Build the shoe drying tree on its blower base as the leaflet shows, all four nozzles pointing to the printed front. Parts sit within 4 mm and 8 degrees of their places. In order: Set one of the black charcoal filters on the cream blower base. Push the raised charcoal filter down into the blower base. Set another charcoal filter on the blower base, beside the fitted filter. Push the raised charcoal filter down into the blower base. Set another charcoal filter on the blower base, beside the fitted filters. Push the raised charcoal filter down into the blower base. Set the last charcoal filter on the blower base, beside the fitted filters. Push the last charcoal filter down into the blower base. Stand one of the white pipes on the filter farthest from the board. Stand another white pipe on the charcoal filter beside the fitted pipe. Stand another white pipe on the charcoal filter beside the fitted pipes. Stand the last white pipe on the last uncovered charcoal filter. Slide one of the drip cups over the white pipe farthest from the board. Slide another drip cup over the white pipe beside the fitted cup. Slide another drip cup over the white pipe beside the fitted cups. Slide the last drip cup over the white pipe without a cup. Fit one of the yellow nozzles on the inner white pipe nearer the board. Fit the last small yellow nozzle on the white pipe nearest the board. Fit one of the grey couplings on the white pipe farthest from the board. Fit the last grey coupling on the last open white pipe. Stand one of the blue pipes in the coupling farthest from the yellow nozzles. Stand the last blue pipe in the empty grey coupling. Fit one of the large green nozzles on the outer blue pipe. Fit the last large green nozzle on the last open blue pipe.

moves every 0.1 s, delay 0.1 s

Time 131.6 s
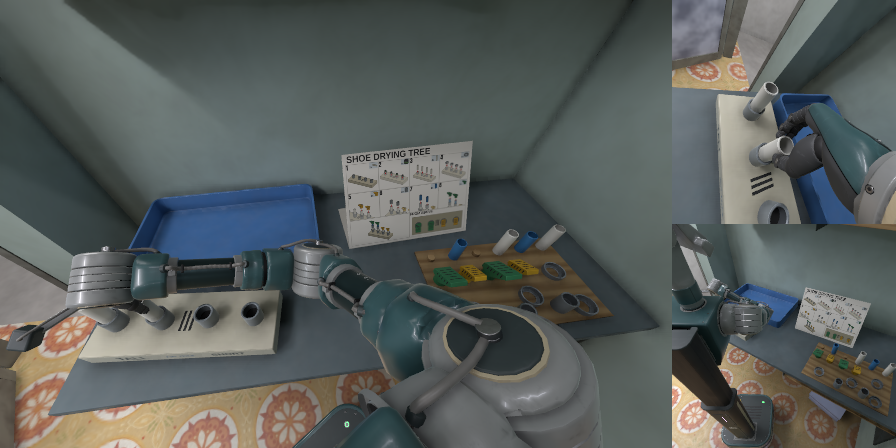C549 R393623301499600501419499558023t514526624i523563625m506565625r490543556l478542551e488601309 E463548

R501502499
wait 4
Rt502517495i499492498m500491497
Rt500499500i500499500m500499500
Ri500501500m500501500
Rt500499500i500502500m500502500
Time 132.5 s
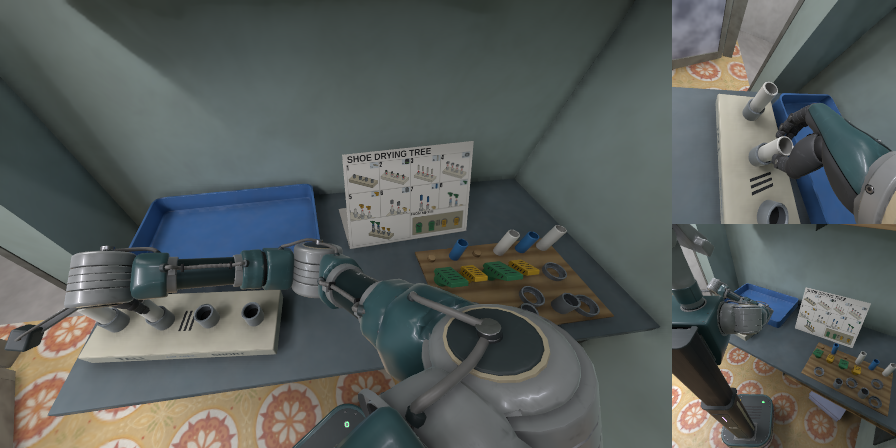C549 R394622301500600501419499558026t514524624i524564625m506566625r490543556l478542551e489600309 E463548

Rt500499500i500502500m500502500
Rt500498500i500502500m500502500
Rt500492500i500510500m500508500r500499504l500498502
Rt501492500i500511500m500510500l501497503
Ri500509500m500507500r500498507l501498505
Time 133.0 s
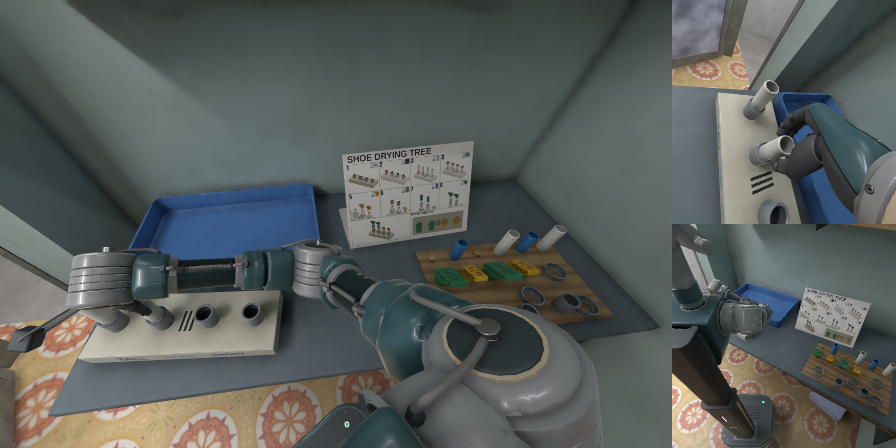C549 R394623301500600501419499558041t514518624i524573625m506574625r490542559l478540553e489601309 E463548

Rt501498500
Rr499501503
Rr500500502l500500502
Rr500500502
Rm501501500l500500502
Rr500499501l500500502
Rr500499501
R500493499
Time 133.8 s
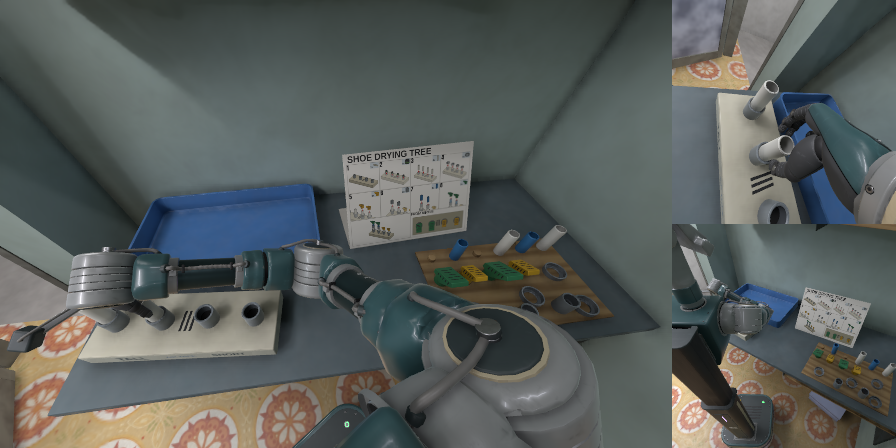C549 R394623301500600501419499558047t515515624i524577625m507578625r490541565l478539559e490601309 E463548

R500480499
R502464500e492483508
R505454502e491477511
R513449509e498473518
R522451516499500500500e508475522
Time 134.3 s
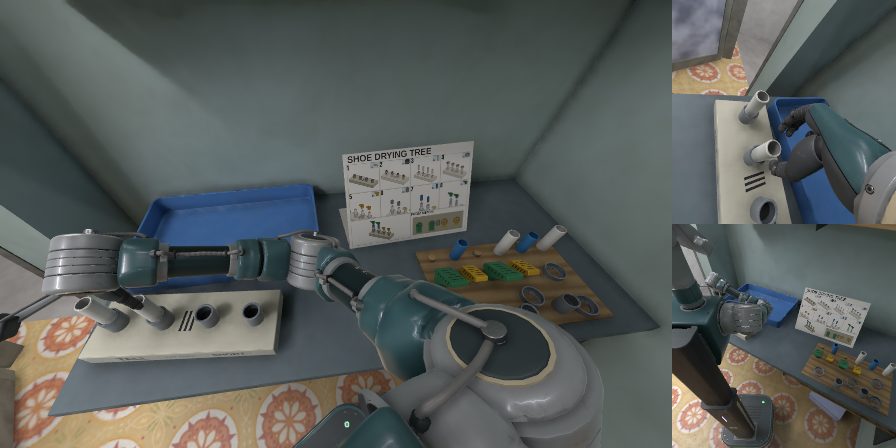C549 R395611302500600501419499558047t515515624i524577625m507578625r490540566l478539559e487595311 E463548

R533460525498500501500e521483524
R541472529496500502500e533494522
R549483530495501502500
R553490527494501503500
R556496524494501503500
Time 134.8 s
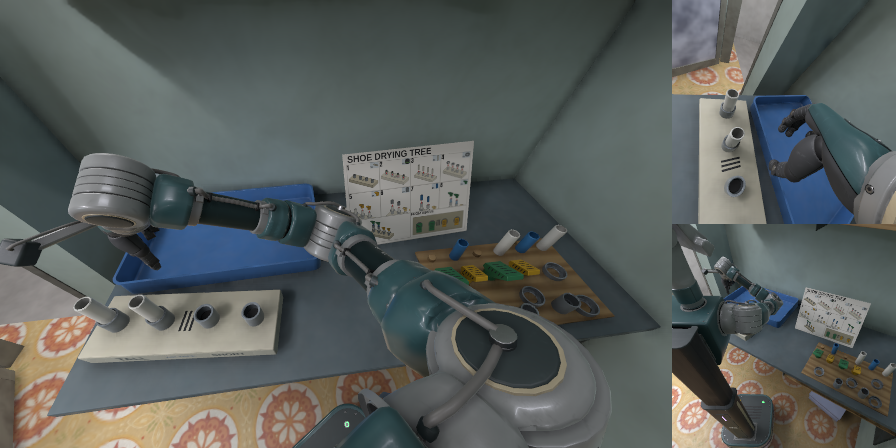C549 R411593313497600496419500559047t515515624i524577625m507578625r490540566l478539559e499589322 E463548

R557499521493501504500
R557501519492501504500
R558502518492501504500
R558503518492501503500
R558504517492501503500
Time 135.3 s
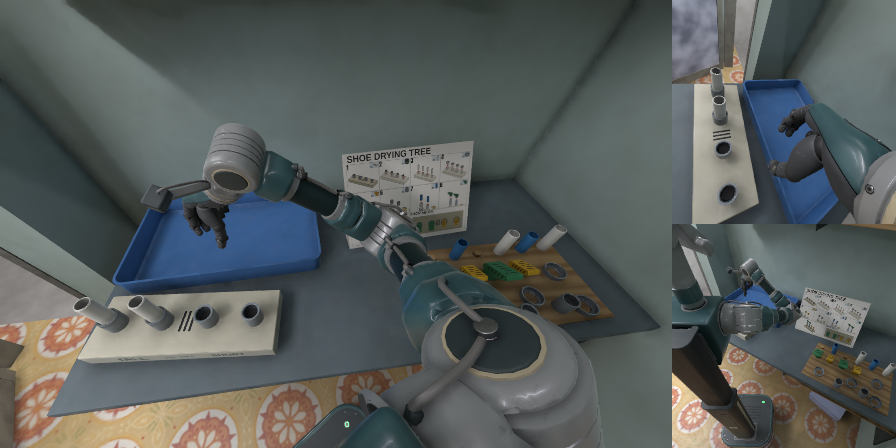C549 R440592324489598484420501560047t515515624i524577625m507578625r490540566l478539559e529595325 E463548

R558505516492501503500
R559505515493501503500
R559506514495501503500
R559506514496501502500
R559507513497501501500
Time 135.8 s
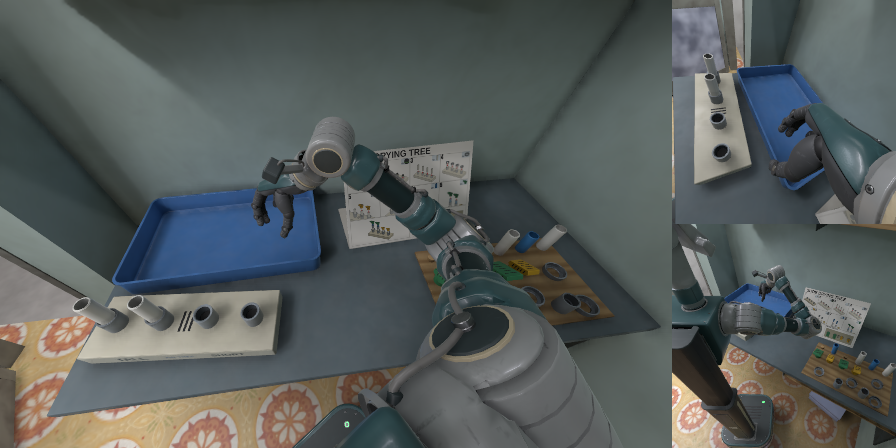C549 R469594332483595472421504561047t515515624i524577625m507578625r490540566l478539559e563595317 E463548

R559507513498501500500e552489466
R559508512499501499500e539499464
R559508512501502498500e527510463
R559508511502502497500
R559509510503502497500
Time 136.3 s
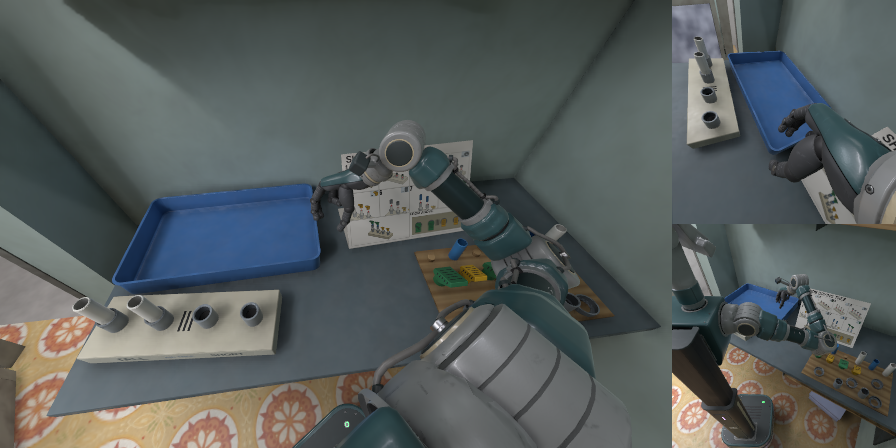C549 R501598339483594471422505562047t515515624i524577625m507578625r490540566l478539559e588594297 E463548

R559510509504501496500e512514466
R559510509506501495500e511512468
R559510508507502495500
R559511508507502495500
R559511507507502494500
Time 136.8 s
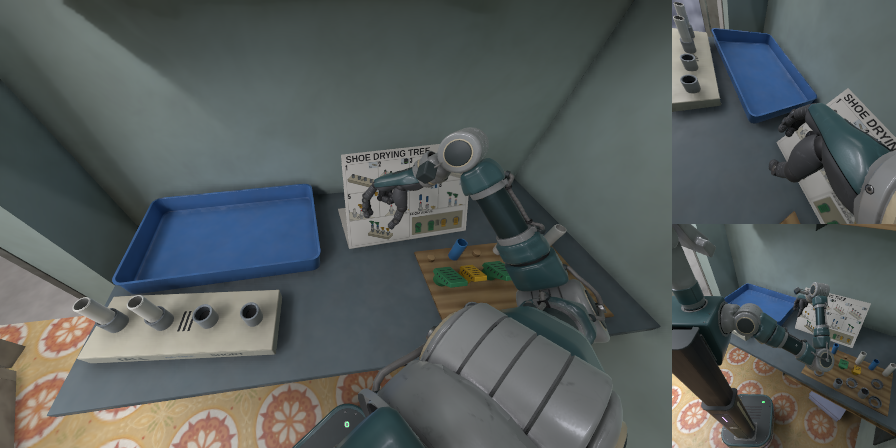C549 R527601345487597479423504564047t515515624i524577625m507578625r490540566l478539559e592599284 E463548

R559511507507502494500
R559512507507502494500
R559513507507502495500
R559512507507502495500
R558512506506502495500
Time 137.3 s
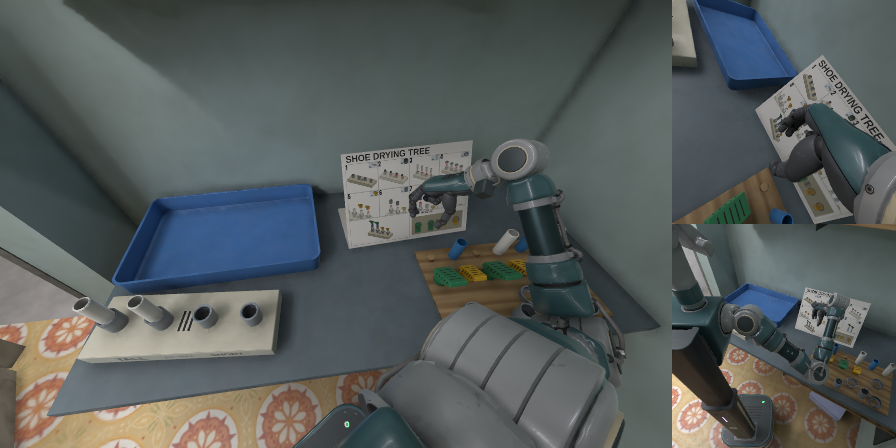C549 R560607350495600493426501567047t515515624i524577625m507578625r490540566l478539559e593604271 E463548

R558511507505501496500
R558511507504501497500
R558511508
R558512508501500498500
R558511508
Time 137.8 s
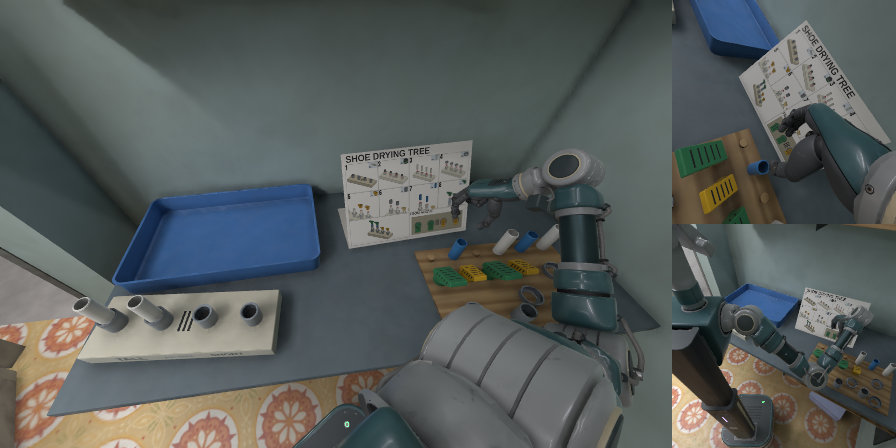C549 R587612354499600500427499568047t515515624i524577625m507578625r490540566l478539559e595602269 E463548

R558511507
R556510507
R553510507
R547511507
R539514506
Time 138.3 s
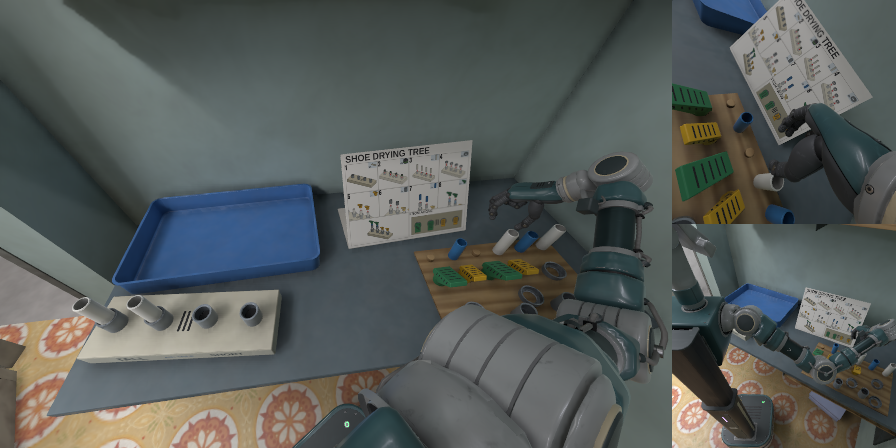C549 R616617359499600500426499568047t515515624i524577625m507578625r490540566l478539559e599593276 E463548

R526517504
R513519501
R503515500
R499508499
hold
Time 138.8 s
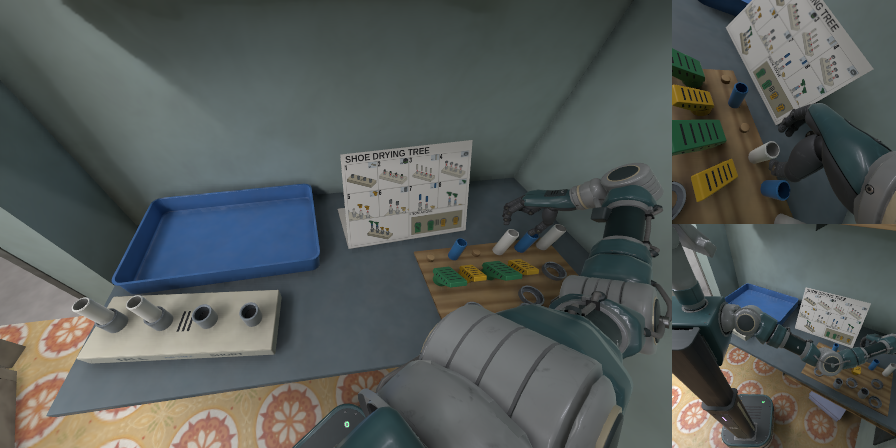C549 R628626360499600500426500568047t515515624i524577625m507578625r490540566l478539559e600587282 E463548

hold
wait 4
R497499499
hold
R497499499
hold
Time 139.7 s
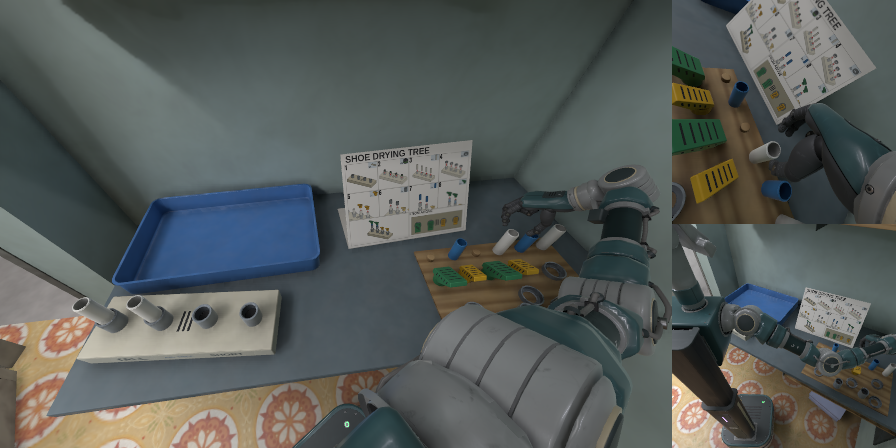C549 R628626361500600500426500568047t515515624i524577625m507578625r490540566l478539559e599588282 E463548

hold
hold
R499506499
R500513498
R500517498
R499517498
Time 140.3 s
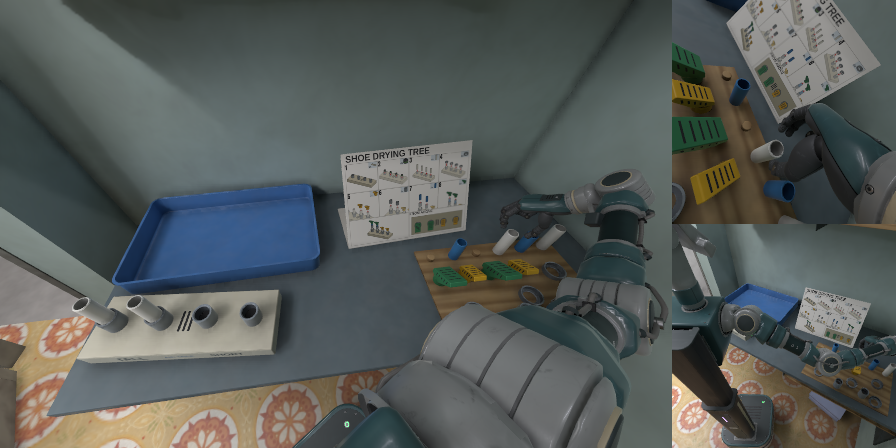C549 R628630360500600500426500568047t515515624i524577625m507578625r490540566l478539559e599589282 E463548

R498514499
R498511499
hold
hold
hold
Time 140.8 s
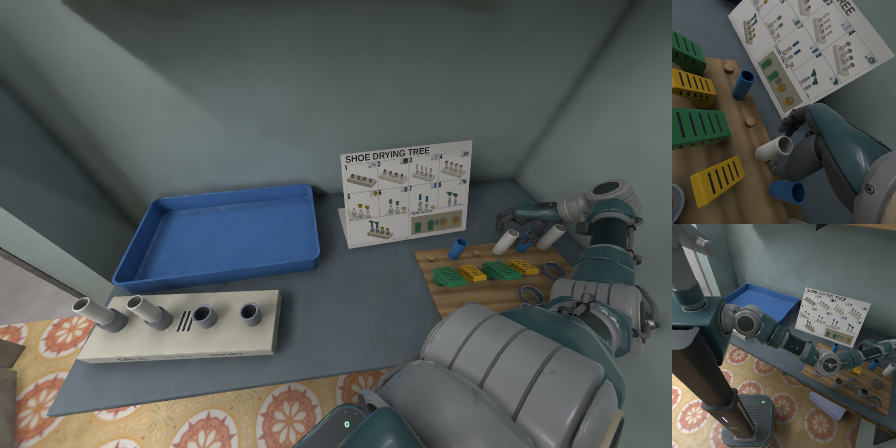C549 R628635360500600500426500568047t515515624i524577625m507578625r490540566l478539559e598590282 E463548

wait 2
Rt500505500i500495500m500495500
hold
Rt500505500i500495500m500495500
Rt500504500i500496500m500495500
Rt500504500i500496500m500495500
Ri500496500m500495500
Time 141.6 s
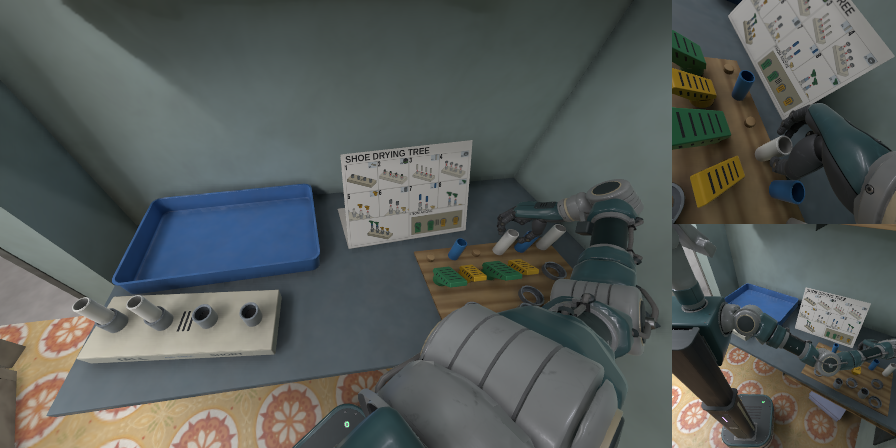C549 R628635360500600500426500568036t515521624i524571625m507572625r490540566l478539559e598590282 E463548

Rt500504500i500496500m500495500
Rt500504500i500496500m500495500
Rt500499500i500496500m499500500
Ri500495500m500501500
Ri500495500
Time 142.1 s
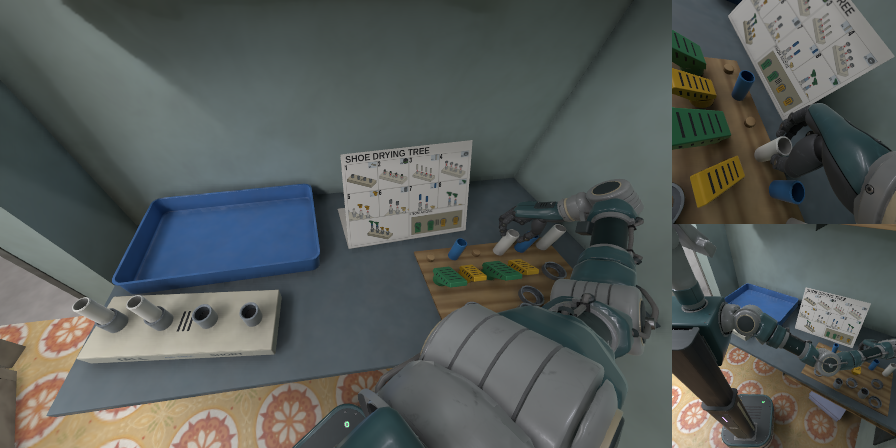C549 R628635360500600500426500568027t515524625i524565625m506567626r490540566l478539559e598590282 E463548

Rt500505499i500500499m500497499
Rt501511498i499499499m500495498r500500498l501501498
Rt501509499i499500500m500496499r500500497
R498496499t500507499i499498499l501500497
R499489499t500507499i499496499m500496499r500500497l500500498
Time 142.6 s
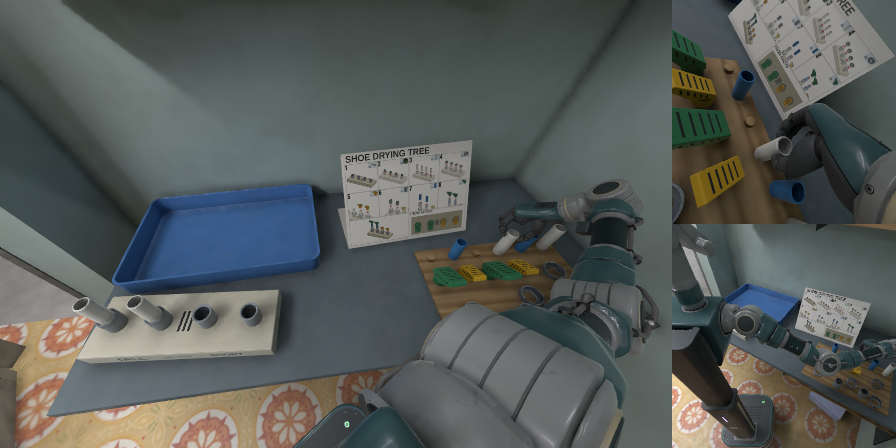C549 R628635360500600500426500568026t516525624i524565625m506566625r490540564l479540558e598590282 E463548

R499482499t500508498i500495498m500495498r500500497l500500498
R498476499r500500497l500500498
R492470500i500496499r500500497l501501498
R485463501l501501498e504493496
R473461503r500501497l500501498
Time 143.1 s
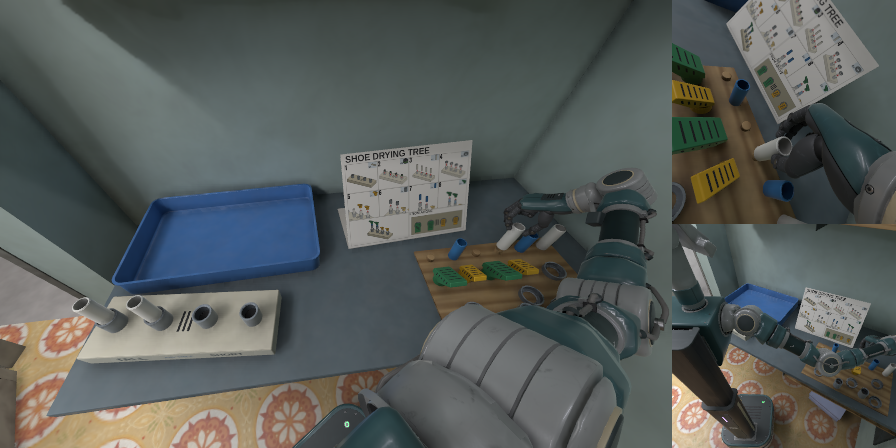C549 R627626360500600500426500568025t515525624i524564625m507566625r490540560l479540554e599588281 E463548

R459465505500500501500
R448474508
R443482509500499502500t500510498i499496499r499501499l500501498
R441489508500498503500t500511498i499495499m499494498
R440494508501497505500t501513497r500501499
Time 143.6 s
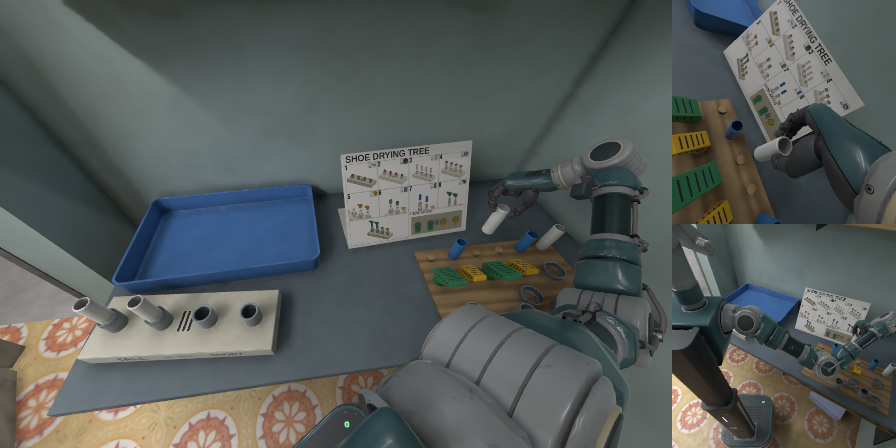C549 R607611364499600500426500568025t515525624i524564625m507566625r490541557l479541552e599592279 E463548

R439497506501497505500r500501499e492511502
R439497504500497505500r500502499e493509502
R439497500500497505500i499494498
R440498498501497506500
R440497496501497506500
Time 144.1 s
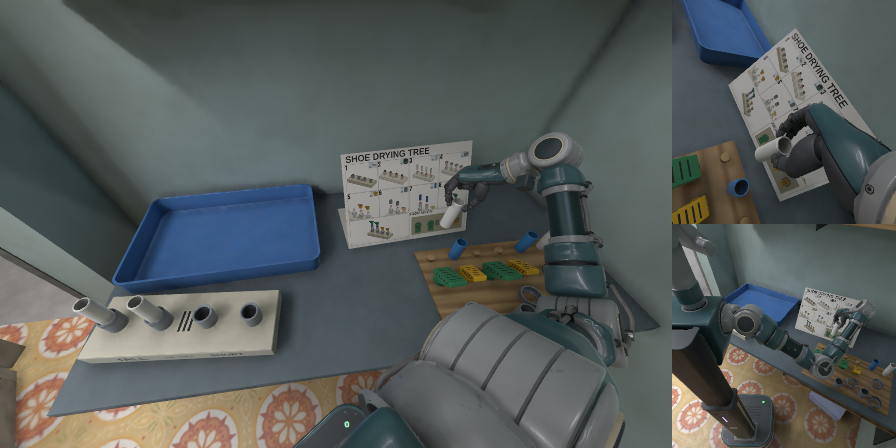C549 R577610366492600500423494564024t516526624i524564625m506566625r490543556l478542551e595598279 E463548

R440497494501496505500
R440497492501497505500
R441497490501497505500
R441497489500497504500
R441496489501497503500e494503507
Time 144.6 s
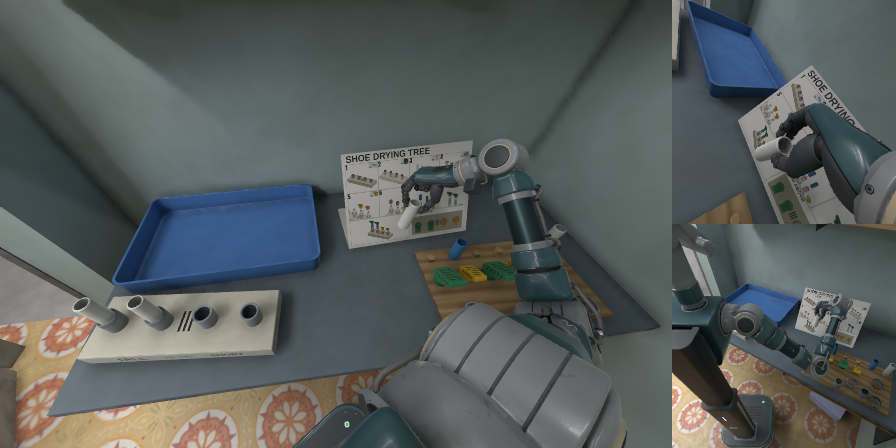C549 R544609362484599501420486559024t516525624i524564625m506566625r490543556l478542551e589604281 E463548

R441497487501497502500
R441497486501497502500
R441496485501497501500
R441496485500497500500
R441497484500497499500
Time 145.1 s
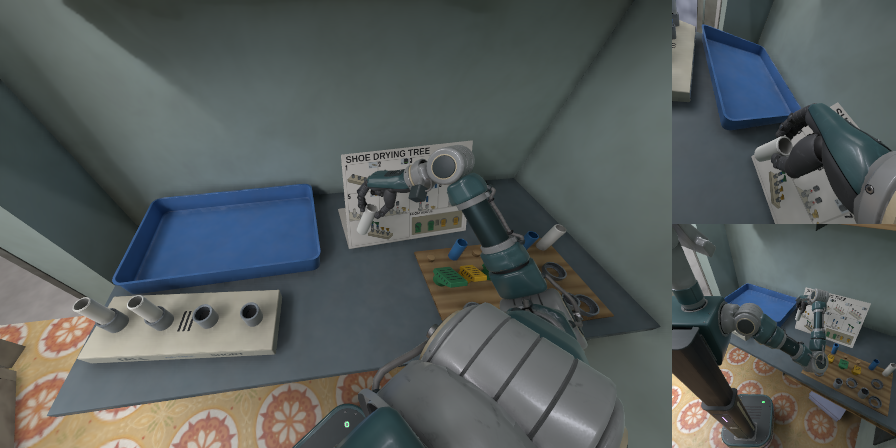C549 R515608356482598501418484555024t516525624i524564625m506566625r490543556l478542551e586604288 E463548

R440497483501497498500t500512498
R440496482501497498500
R440496481501496497500
R441496481501496497500e465500535
R441496480500497496500e454507533
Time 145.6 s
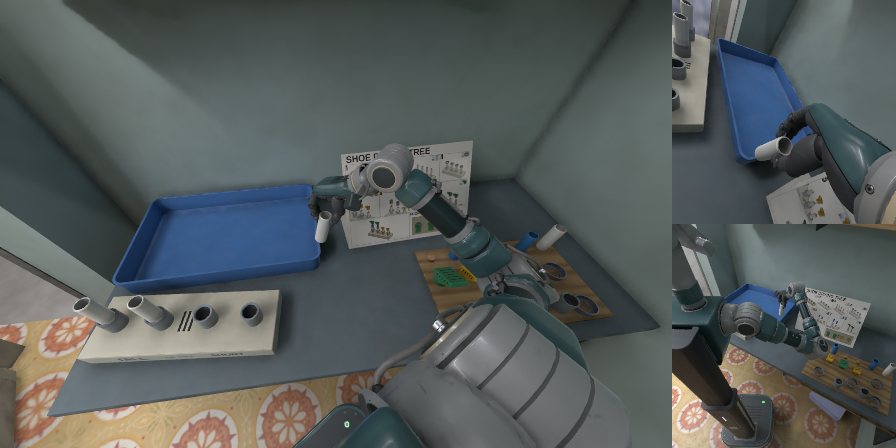C549 R489607348486599501415487550024t515525625i524564625m506566625r490543556l478542551e579600301 E463548

R441496478500497496500e446511529
R441496477500497496500t500508498i499497499m501495499e442509525
R443497475501496496500e440509520
R444496474501496496500
R446497471500497496500
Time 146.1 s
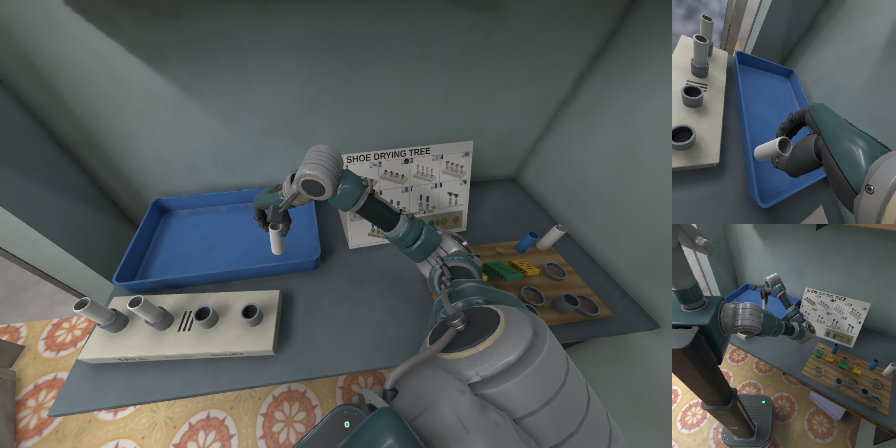C549 R460606338493600500411494546025t515525625i524564625m507566625r490543556l478542551e552604315 E463548

R447497468500498496500
R450497464500498497500
R454497459500498498500
R461497456500498499500
R467498454
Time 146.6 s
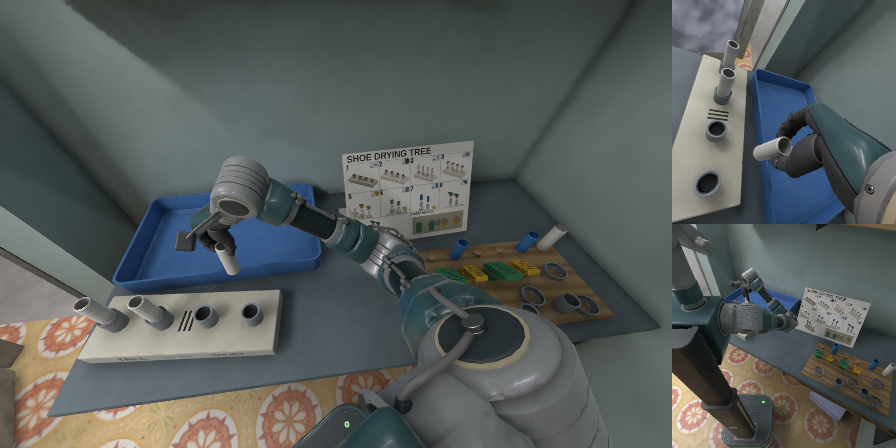C549 R433605320500600500409500542025t515525624i524564625m507566626r490543556l478542551e518605317 E463548

R473500457
R477504462
R484509473
R491515485
R497515494
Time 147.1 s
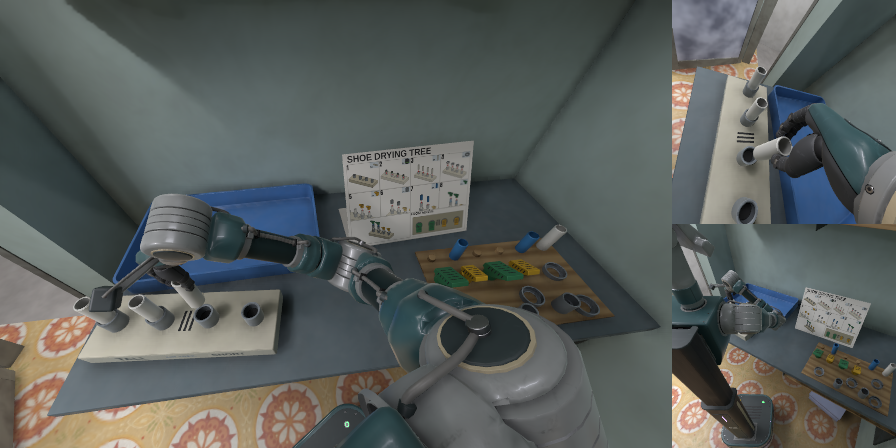C549 R422606304500600500409500541025t515525624i524564625m507566626r490543556l478542551e507607313 E463548

hold
R500502499
hold
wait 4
R501500498
hold
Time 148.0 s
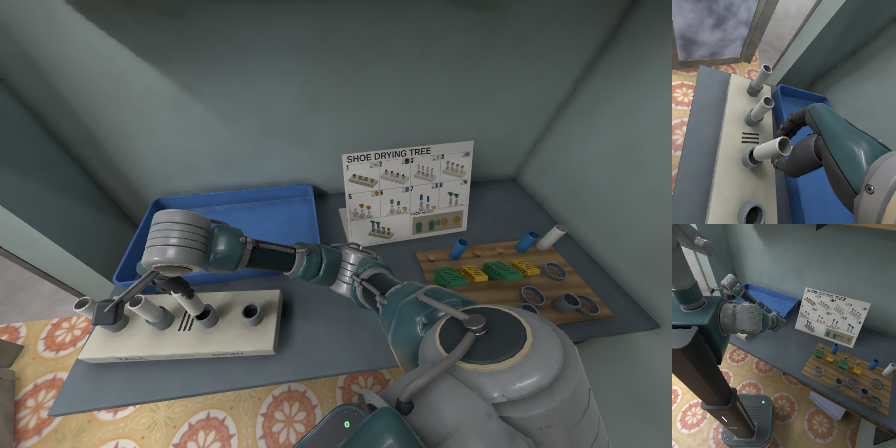C549 R421610302499600500409500541025t515525624i524564625m507566626r490543556l478542551e508609311 E463548

hold
hold
R500504497502500498500
R500508496504500497500
R499510496504500497500
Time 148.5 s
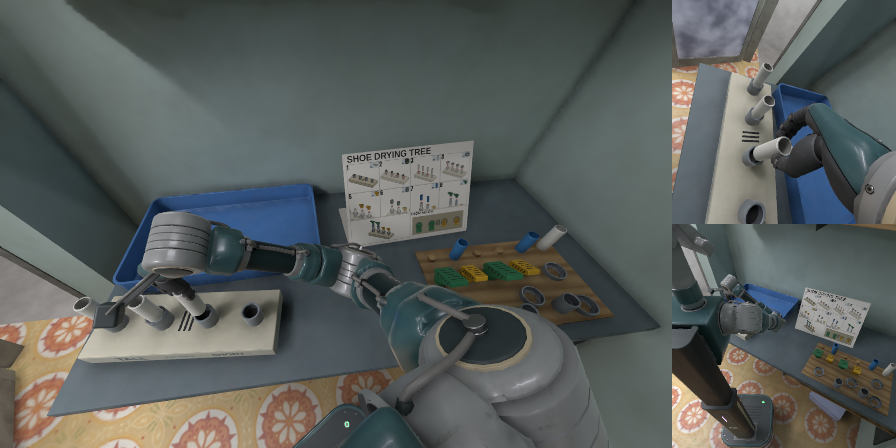C549 R422611302501600502409500541025t515525624i524564625m507566626r490543556l478542551e508609311 E463548

R499510497503500498500
R500509498t501509498m499494497
R500508498
R500507499
R500506498
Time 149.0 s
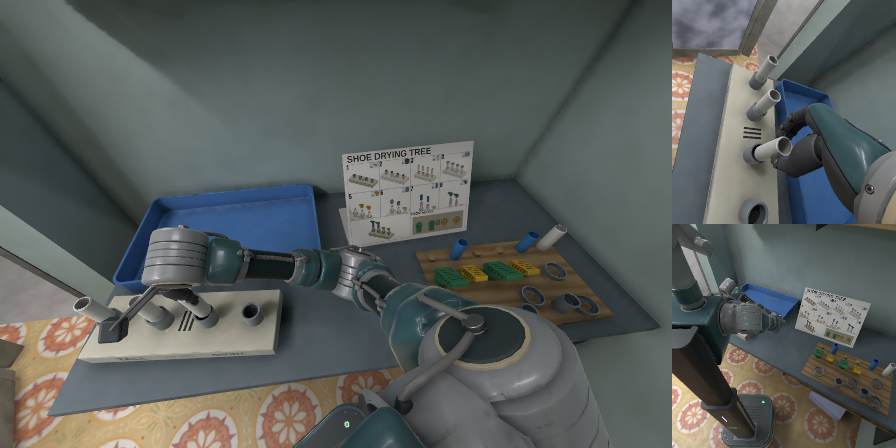C549 R422616302503600505409501541025t516525624i524564625m506565625r490543556l478542551e509610311 E463548

R500505499
R500506499t500510498m500495499
Rt500512497i500496499
Rt500513497i499495499m500494498
hold
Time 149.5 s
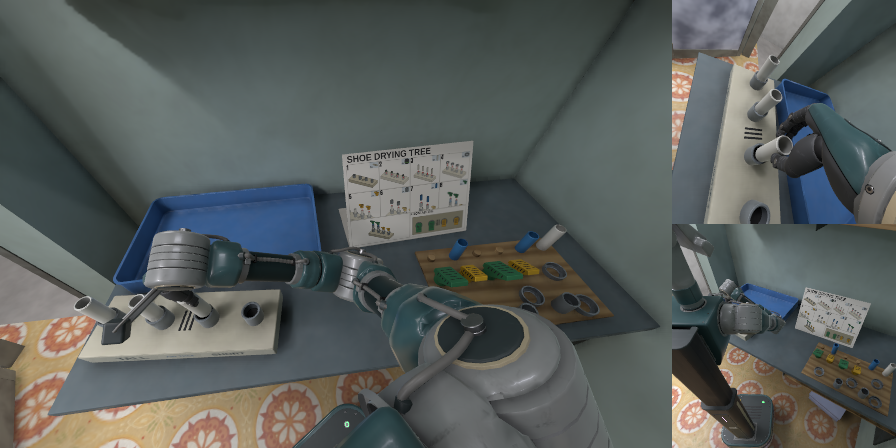C549 R421617302503600505409500541024t516526624i524564625m506565625r490543556l478542551e509610311 E463548

Rt499512497
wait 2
R501501499
R501497499
R501494499
R500492499t499510498i500495499m500494499
R500494498t499508499i500496500m500495499
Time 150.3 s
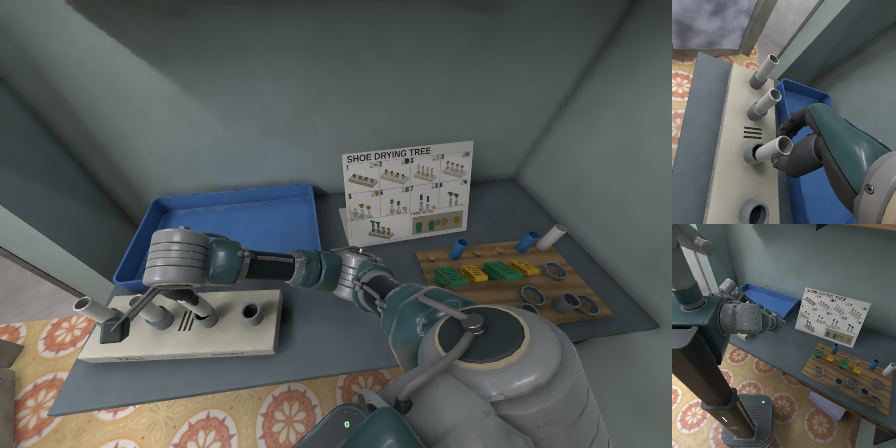C549 R422615302503600505409501541024t515526624i523564625m506566625r490543556l478542551e509609311 E463548

Ri500496499
R500499498t500508498
Ri499497499
hold
hold
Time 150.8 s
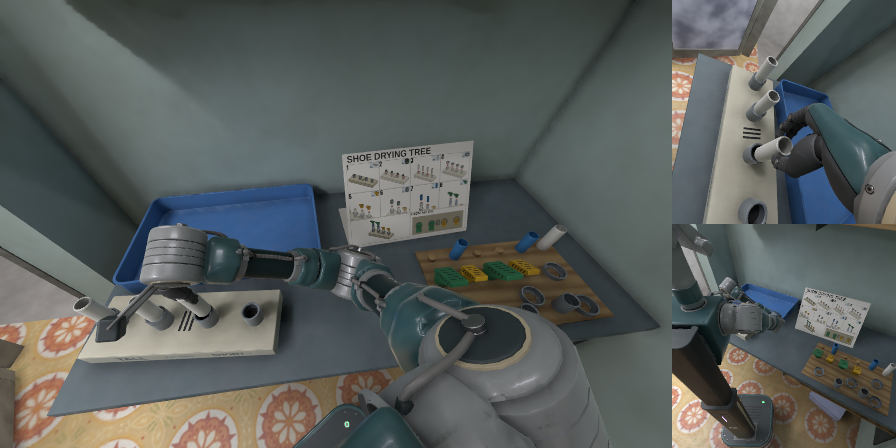C549 R422614302503600505409501541025t515525624i524564625m506566625r490543556l478542551e508609311 E463548

R499500500497500501500
R499500501495500503500
R500503501
R500506499498500501500
R499507498
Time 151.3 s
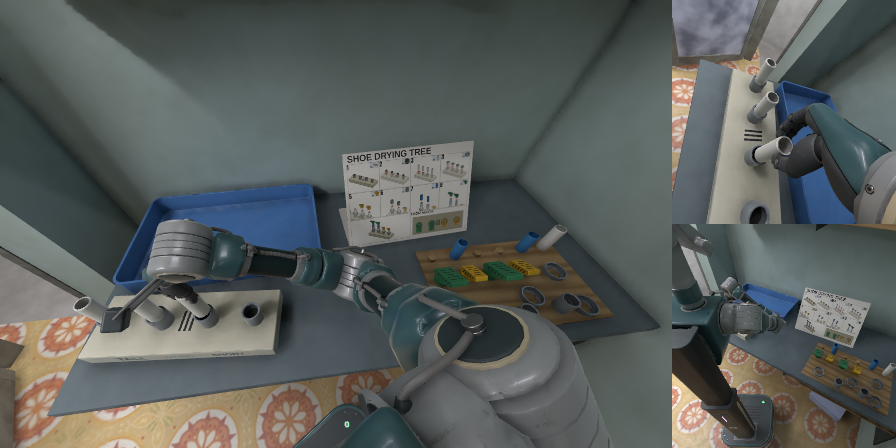C549 R421615302501600500409501541025t515525624i524564625m506566625r490543556l478542551e510611310 E463548

R499507498
R500505498
R500504499
Rt502509498i499496499
R500503499t502510498m500494498
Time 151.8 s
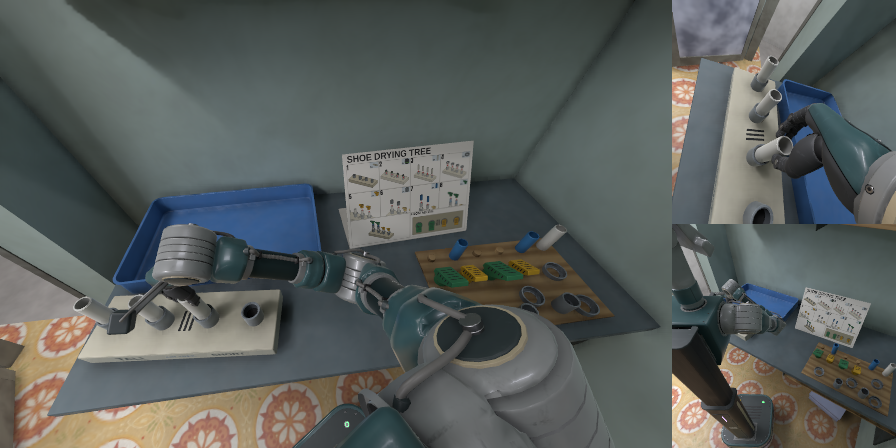C549 R421618302500600500409501541025t515525624i524564625m506566625r490543556l478542551e511612310 E463548

Rt502512498i499495499
Rm500493497
Rt501512497i499494498
Rt500512497
Rm500494498
